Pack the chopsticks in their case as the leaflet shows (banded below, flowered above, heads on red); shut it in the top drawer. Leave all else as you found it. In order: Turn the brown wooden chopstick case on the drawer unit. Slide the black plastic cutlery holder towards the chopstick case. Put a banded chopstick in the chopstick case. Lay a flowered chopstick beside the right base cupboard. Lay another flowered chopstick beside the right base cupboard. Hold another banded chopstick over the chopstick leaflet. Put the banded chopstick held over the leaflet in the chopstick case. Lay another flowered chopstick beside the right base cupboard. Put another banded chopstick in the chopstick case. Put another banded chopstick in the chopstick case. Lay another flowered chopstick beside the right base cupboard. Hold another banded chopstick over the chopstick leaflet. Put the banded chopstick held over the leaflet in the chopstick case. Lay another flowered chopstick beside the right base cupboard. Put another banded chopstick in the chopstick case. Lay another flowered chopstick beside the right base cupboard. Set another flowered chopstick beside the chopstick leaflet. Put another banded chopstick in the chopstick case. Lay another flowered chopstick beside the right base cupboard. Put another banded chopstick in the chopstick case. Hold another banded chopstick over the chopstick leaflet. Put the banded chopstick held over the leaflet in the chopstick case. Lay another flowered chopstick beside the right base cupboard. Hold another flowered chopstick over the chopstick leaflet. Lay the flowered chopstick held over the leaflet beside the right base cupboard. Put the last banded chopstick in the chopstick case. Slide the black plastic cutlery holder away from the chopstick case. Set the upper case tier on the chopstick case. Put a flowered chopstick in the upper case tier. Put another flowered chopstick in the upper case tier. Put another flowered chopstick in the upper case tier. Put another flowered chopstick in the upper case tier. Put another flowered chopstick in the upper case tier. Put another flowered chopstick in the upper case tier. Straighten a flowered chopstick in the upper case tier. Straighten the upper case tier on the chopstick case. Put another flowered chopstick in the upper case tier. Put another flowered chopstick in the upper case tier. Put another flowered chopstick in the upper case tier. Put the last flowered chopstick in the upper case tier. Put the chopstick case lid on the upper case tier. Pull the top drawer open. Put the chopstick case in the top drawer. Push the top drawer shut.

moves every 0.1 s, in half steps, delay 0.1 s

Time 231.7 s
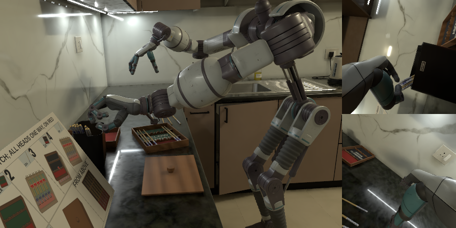C516 R460553674500600501402500482119t521486652i530630654m506630654e551531768 L432571482428545447568560458001t524457633i527426636m509446593e583508459

L492522490500512512500
L484518487
L480514487499502502500
L480512487
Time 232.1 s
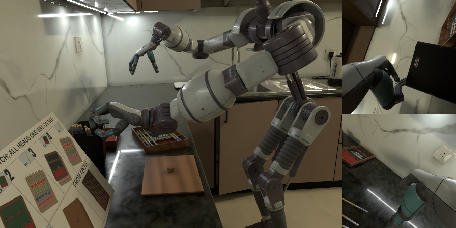C516 R460553674500600501402500482119t521486652i530630654m506630654e551531767 L430575481419537454558566452001t524457633i527426636m509446593e584514459

L487506491
hold
hold
hold
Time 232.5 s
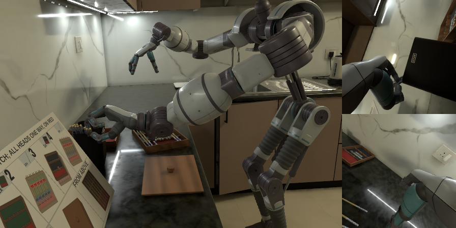C516 R460553674500600501402500482119t521486652i530630654m506630654e551531767 L428577479419537454557565451001t524457633i527426636m509446593e582515461

Lt500499500i500502500
L500502500t500495500i501505500
Li501505500
Li500500499
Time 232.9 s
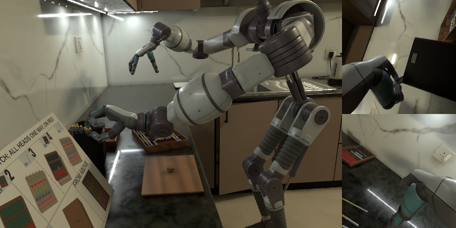C516 R460553674500600501402500482119t521486652i530630654m506630654e551531767 L428577479419537454557565451000t524455633i527428636m509446593e582515461

Lt500501500i500502499
Lt500500499i500504498m500500498
Lt501499498i501506498m500501496
Lt501497498i501504498
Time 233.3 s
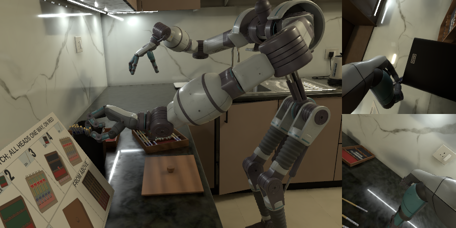C516 R460553674500600501402500482119t521486652i530630654m506630654e551531767 L428577479419537454558565451000t524454633i527430636m509446592e582515461

Lm500500496
Lm500500496
Lm500500496
Lt500498499i500502499
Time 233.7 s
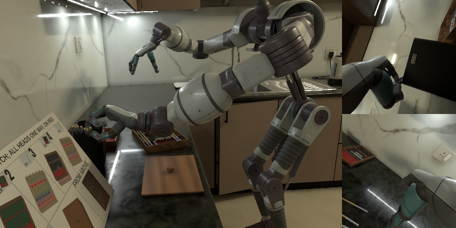C516 R460553674500600501402500482119t521486652i530630654m506630654e551531767 L428577479419537454558565451000t524454632i527430635m509446587e582515461

Lt500499500i500501500m500500501
Lt500501500i500499500m500500503
hold
Lt500502500
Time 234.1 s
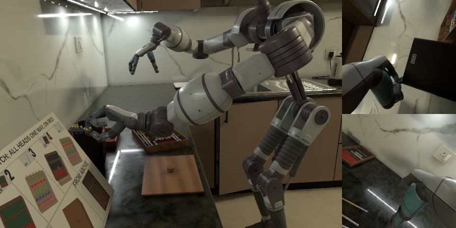C516 R460553674500600501402500482119t521486652i530630654m506630654e551531767 L428577479419537454558565451000t524454632i527429635m509447587e582515461

Li500499500
hold
L502500501
L503498502
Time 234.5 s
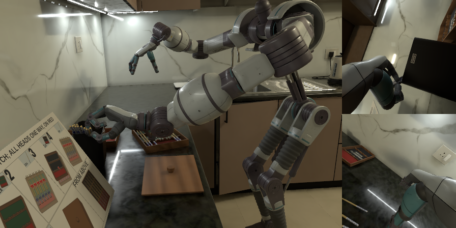C516 R460553674500600501402500482119t521486652i530630654m506630654e551531767 L428577479419537454558565451000t524456632i527428635m509447588e582515461

Li500500499
Lm500500501
Li500499500m500499503
Lt500501501m500499504
Lt500499501i500501501
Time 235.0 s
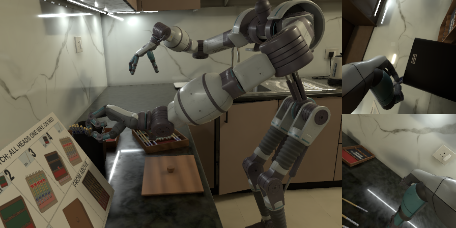C516 R460553674500600501402500482119t521486652i530630654m506630654e551531767 L428577479419537454558565451000t524456632i527428635m509446589e582515460

Lt500496501i500504501
Lt500495500i500505500
Lt500495500i500505500
Lt500500499i500502499
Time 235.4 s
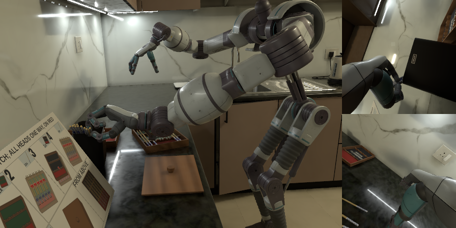C516 R460553674500600501402500482119t521486652i530630654m506630654e551531767 L428577479419537454558565451000t524453633i527429636m509446592e582515460

Lt501499498i501503497m500500498
Lt501498498i501504497m500501496
Lt501496498
Lm500500496
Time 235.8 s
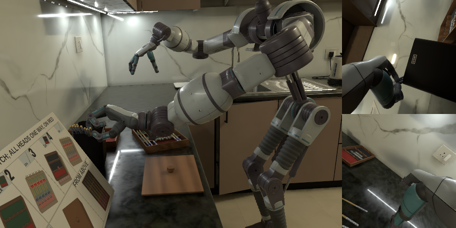C516 R460553674500600501402500482119t521486652i530630654m506630654e551531767 L428577479419537454558565451000t524454633i527431635m509446590e582515460

Lm500500496
Lt500497499m500500496
Lt500498499i500502499m500500498
Lt500499500i500501500m500500501
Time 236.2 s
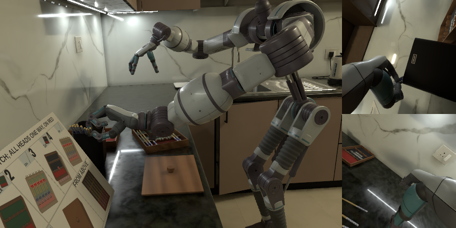C516 R460553674500600501402500482119t521486652i530630654m506630654e551531767 L428577479419537454558565451000t524453633i527431635m509446585e582515460

Lt500501500i500499500m500500503
hold
Lt500501500
Lt500501500i500499500
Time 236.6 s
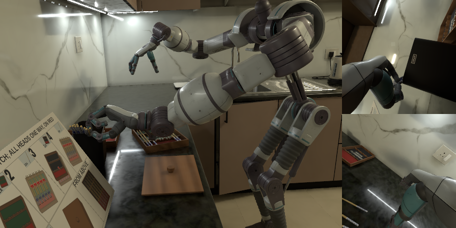C516 R460553674500600501402500482119t521486652i530630654m506630654e551531767 L428577479419537454558565451000t524454633i527430635m509446587e582515460

Lt501504500i500497500
Li500497500
Lt500502500i499497500m500500501
Lm500500503
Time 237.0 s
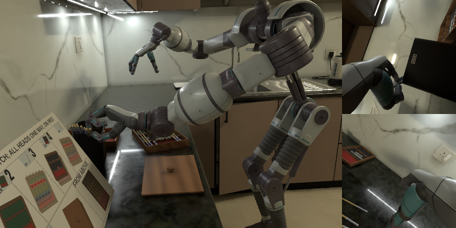C516 R460553674500600501402500482119t521486652i530630654m506630654e551531767 L428577479419537454558565451000t525457633i527427635m509446587e582515460

Lt499500500m500500504
L508494505
L516490513m499499503e509488494
L519486515
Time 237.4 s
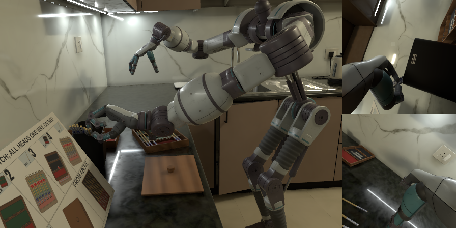C516 R460553674500600501402500482119t521486652i530630654m506630654e551531767 L429577480419537454558565451001t524458633i527426635m509446591e583515460

L518484516
L518486516
L517488514
L512492508
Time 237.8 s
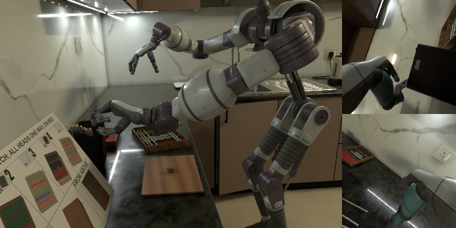C516 R460553674500600501402500482119t521486652i530630654m506630654e551531767 L433573483419537454558565451002t524458633i527425635m508445593e586513459

hold
hold
hold
hold
L498472489501484498500
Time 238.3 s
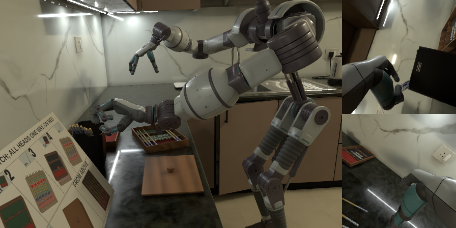C516 R460553674500600501402500482119t521486652i530630654m506630654e551531767 L434572484419537454558565451002t524458633i527425635m508445593e587512458

L495444478500468496500e489470502
L494426472500462493500e486458503
L494432472500462488500e478456507
L493436470502464482500e481454507
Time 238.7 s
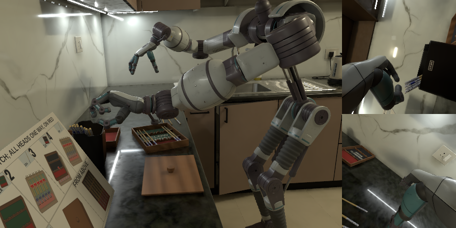C516 R460553674500600501402500482119t521486652i530630654m506630654e551531767 L434563480429539442566564461002t524458633i527425635m508445593e585508458

L493436467502466478500e480450509
L496440466505470474500e479446510
L495442468507472471500
L494446465509476468500
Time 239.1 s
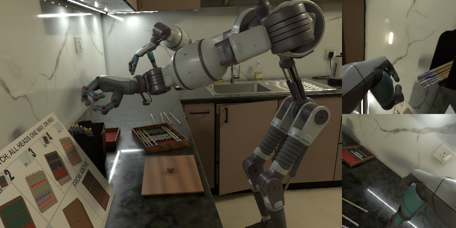C516 R460553674500600501402501482119t521486652i530630654m506630654e551531767 L433551472450549428582554480002t524458633i527425635m508445593e582498460

L494452465510482466500
L495460471511488469500
L496470476511492476500
L498480482509496482500e489470510
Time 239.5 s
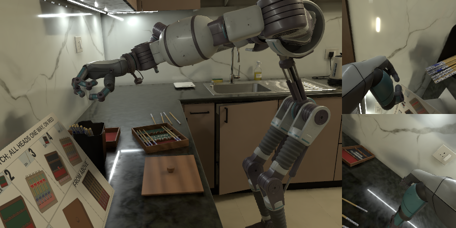C516 R460553674500600501402500482119t521486652i530630654m506630654e551531767 L433542466472562427593535494002t524458633i527425635m508445593e578488462

L498486489506498487500
L497490493503500492500
L498496496500500496500
L500498496
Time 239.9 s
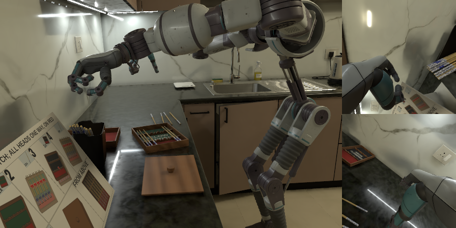C516 R460553674500600501402500482119t521486652i530630654m506630654e551531767 L433539463479567429597526497002t524458633i527425635m508445593e577483464

hold
hold
hold
L488522523503492492500
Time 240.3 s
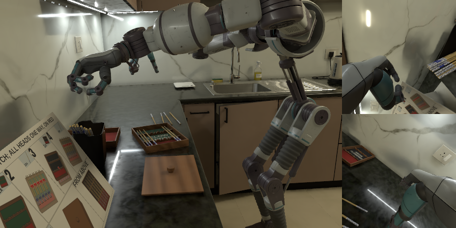C516 R460553674500600501402500482119t521486652i530630654m506630654e551531767 L433539462480567429597525497002t524458633i527425635m508445593e577483464

L476542544505484484500
L467556562504480479500e411500559
L469554559503480481500e415502562
L475546550504484483500e428504556
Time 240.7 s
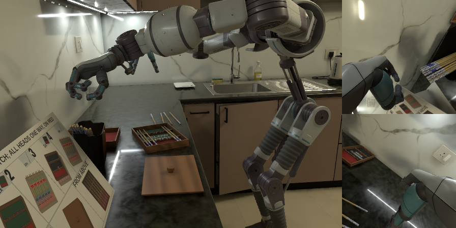C516 R460553674500600501402500482119t521486652i530630654m506630654e551531767 L430546469492571430598517506002t524458633i527425635m508445593e566484471

L482534539503488488500
L489524528502490489500
L491518521
L492510512500496496500
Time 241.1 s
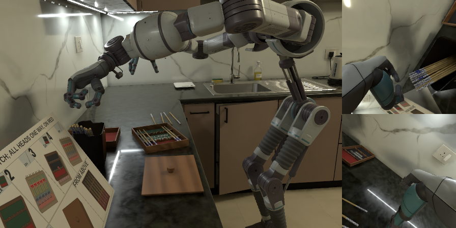C516 R460553674500600501402501482119t521486652i530630654m506630654e551531767 L427554478507572431599506516002t524458633i527425635m508445593e553485480

L496508507
hold
hold
hold
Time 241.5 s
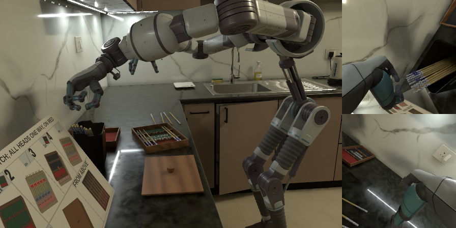C516 R460553674500600501402501482119t521486652i530630654m506630654e551531767 L426556480509572431598504518002t524458633i527425635m508445593e551486483

L500500500
L500502500
L506512502498510511500t500498499i500502499m500500499
L514522504498520522500t500499500i500501500m501500500
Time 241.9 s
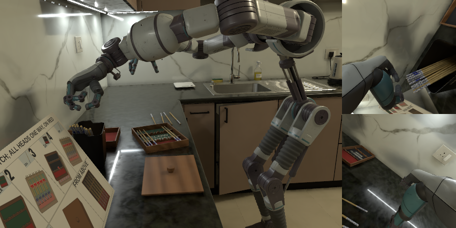C516 R460553674500600501402500482119t521486652i530630654m506630654e551531767 L425556480508572431598505517002t524458633i527425635m508445593e551486483

L521530504497526527500t500498499i500502499m500500499
L521530504496528528500t501497499i501503499m500500496e560524448
L521532504496530528500t500500501i500500501m500500501e560526451
L519532508496530528500t500501501i500499501
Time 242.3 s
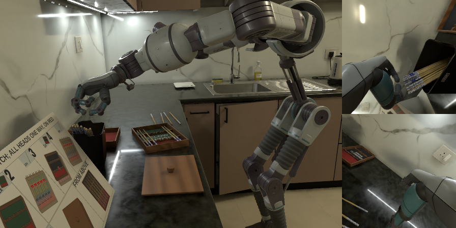C516 R460553674500600501402500482119t521486652i530630654m506630654e551531768 L428562481482569430597524499000t524455632i527428634m508445590e561490473

L520532506497528527500m500500502
L518534505499528528500m500500501
L519532503498528529500
L518532502496528528500
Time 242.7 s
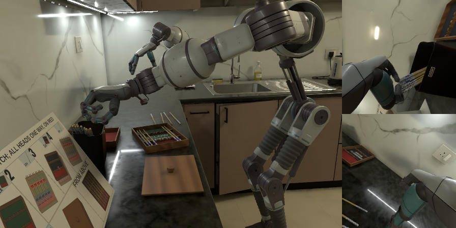C516 R460553674500600501402500482119t521486652i530630654m506630654e551531768 L431568482457562435589541480000t524457633i527426636m509446593e572498465

L514530500495526526500
L507530497498522522500e530538486
L498526492499514513500
L488522485
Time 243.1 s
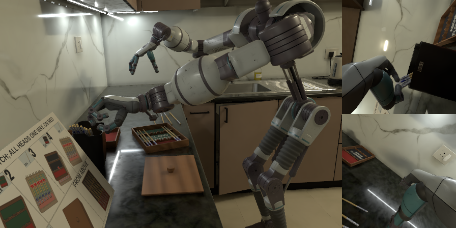C516 R460553674500600501402500482119t521486652i530630654m506630654e551531768 L432573482437552442577554466000t524457633i527426636m509446593e581507460

L483518482
L485516483
L489508491
L497502498
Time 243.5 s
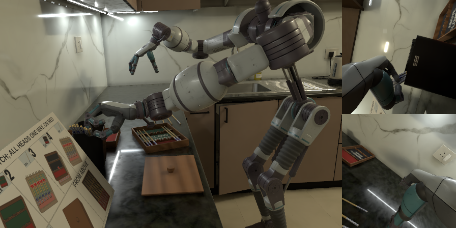C516 R460553674500600501402500482119t521486652i530630654m506630654e551531768 L429577479436551442576555465000t524457633i527426636m509446593e580510461

hold
hold
L500500500t500498500i500502500
Lt500495500i500505500
hold
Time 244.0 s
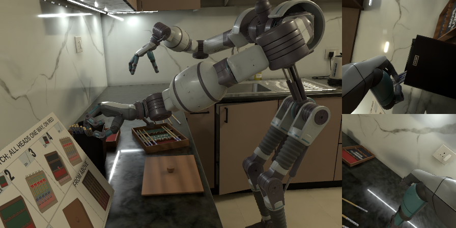C516 R460553674500600501402500482119t521486652i530630654m506630654e551531767 L429577479436551443576555465000t524456633i527427636m509446593e580511461

Lt500496500i500501500
Lt500501500i500501499
Lt500500499i500503498m500500499
Lt501499498i501505497m500501496
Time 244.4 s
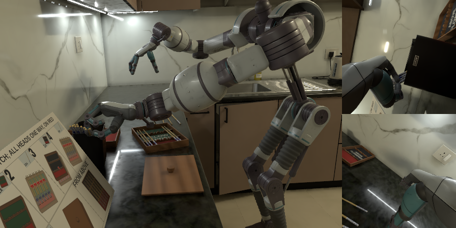C516 R460553674500600501402500482119t521486652i530630654m506630654e551531767 L429577479436551443576555465000t524453633i527429636m509446593e580511461

Li501504498
Lm500500496
Lt500498499m500500496
Lm500500496
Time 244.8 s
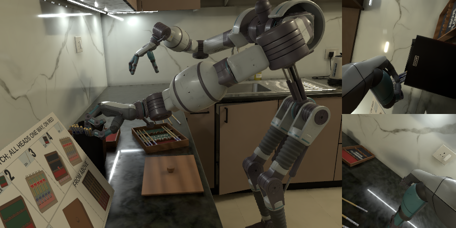C516 R460553674500600501402500482119t521486652i530630654m506630654e551531767 L429577479436551443576555465000t525453632i528431635m509446589e580510461

Li500502500m500500498
Lt500499500i500501500m500500501
Lt500501500i500499500m500500503
hold
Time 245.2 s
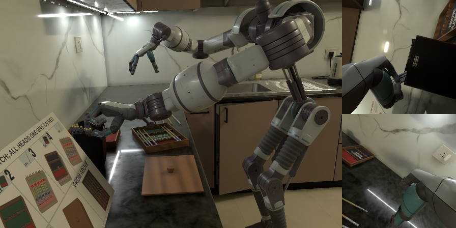C516 R460553674500600501402500482119t521486652i530630654m506630654e551531767 L429577479436551443576555465000t524453632i527431635m509446587e580510461

Lt500502500
Lt500502500i500499500
Li500498500
hold
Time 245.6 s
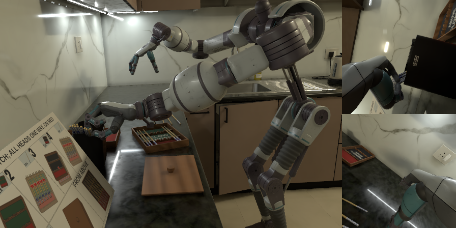C516 R460553674500600501402500482119t521486652i530630654m506630654e551531767 L429577479436551443576555465000t524455632i528429635m509446589e580511461

hold
L502498501
hold
L502498501m500500501
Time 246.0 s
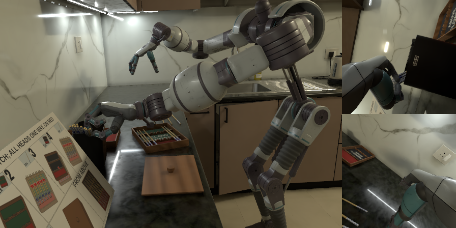C516 R460553674500600501402500482119t521486652i530630654m506630654e551531767 L429577479436551443576555465000t524455632i528428635m509446589e580510461

Lt500501500i499499500m500500503
Lt500501501
Lm500499503
Lt500499501i500501501
Lt500495501i500504501
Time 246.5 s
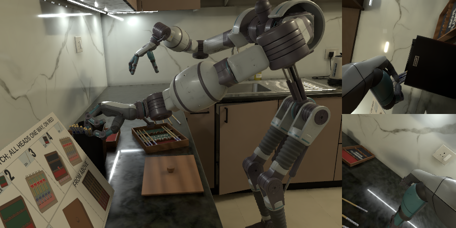C516 R460553674500600501402500482119t521486652i530630654m506630654e551531767 L429577479436551443576555465000t524456633i527427635m509446592e580510461

Lt500495500
Lt500495500i501505500
Lt500499500i500501500
Lt500499499i500503498
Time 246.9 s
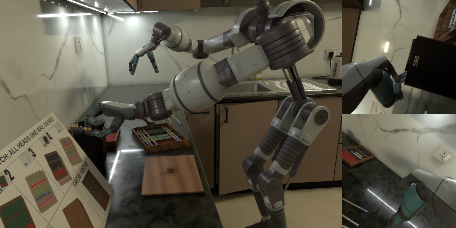C516 R460553674500600501402500482119t521486652i530630654m506630654e551531767 L429577479436551443576555465000t524452634i527430636m509445592e580510461

Lt501498498i501504497m500501496
hold
Lt501497498i501504498
Lt500497499m500500496
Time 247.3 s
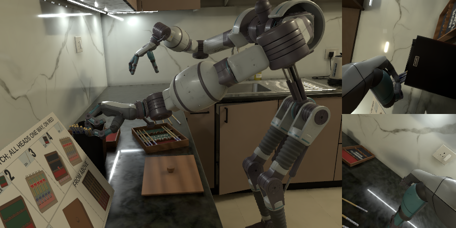C516 R460553674500600501402500482119t521486652i530630654m506630654e551531767 L429577479436551443576555465000t524452633i527431635m509446590e580510461

Lm500500496
Lm500500496
L500496496m500500496
L502490489
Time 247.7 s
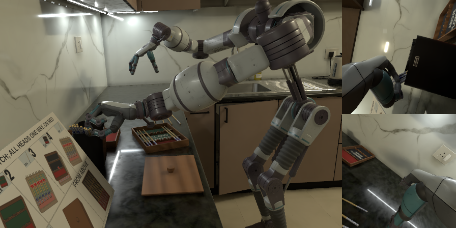C516 R460553674500600501402500482119t521486652i530630654m506630654e551531767 L429577479436551443576555465000t524452633i528431635m509446585e580510461

L504482483
L506480480m500499498
L506474473
L507464464e522478488
